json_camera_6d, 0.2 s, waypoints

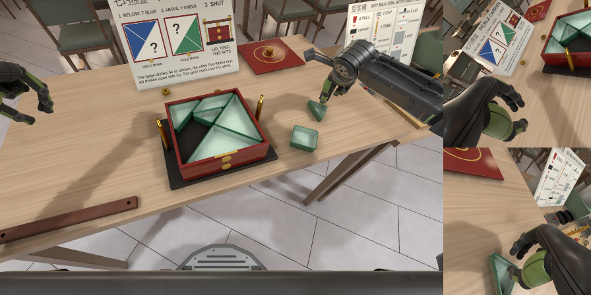R 348 -165 665, -1 60 80, 53 -67 51, 18, tips 15 30 124, 24 63 125, 7 63 125, -10 40 66, -21 39 60. L -367 -70 383, 0 57 82, -37 76 -53, 19, tips 15 -30 124, 24 -64 125, 7 -64 126, -10 -40 66, -22 -39 60. Base. Head 0 55. Camera 498, 0 -57 -82
{"right": {"position": [0.348, -0.165, 0.665], "rotation": [-0.846, -0.432, 0.314, 0.534, -0.673, 0.512], "gripper": 0.018, "thumb": [0.015, 0.030, 0.124], "index": [0.024, 0.063, 0.125], "middle": [0.007, 0.063, 0.125], "ring": [-0.010, 0.040, 0.066], "little": [-0.021, 0.039, 0.060]}, "left": {"position": [-0.367, -0.070, 0.383], "rotation": [0.928, 0.303, -0.216, -0.372, 0.761, -0.531], "gripper": 0.019, "thumb": [0.015, -0.030, 0.124], "index": [0.024, -0.064, 0.125], "middle": [0.007, -0.064, 0.126], "ring": [-0.010, -0.040, 0.066], "little": [-0.022, -0.039, 0.060]}, "base": [0.000, 0.000, 0.000], "head": [0.000, 0.961]}

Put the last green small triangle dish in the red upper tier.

{"right": {"position": [0.348, -0.154, 0.681], "rotation": [-0.846, -0.434, 0.311, 0.534, -0.676, 0.508], "gripper": 0.017, "thumb": [0.015, 0.031, 0.124], "index": [0.024, 0.063, 0.125], "middle": [0.006, 0.063, 0.125], "ring": [-0.010, 0.041, 0.066], "little": [-0.021, 0.039, 0.059]}, "left": {"position": [-0.367, -0.070, 0.384], "rotation": [0.928, 0.303, -0.216, -0.372, 0.762, -0.530], "gripper": 0.019, "thumb": [0.015, -0.030, 0.124], "index": [0.024, -0.064, 0.125], "middle": [0.007, -0.064, 0.126], "ring": [-0.010, -0.040, 0.066], "little": [-0.021, -0.039, 0.059]}, "base": [0.000, 0.000, 0.000], "head": [0.000, 0.960]}
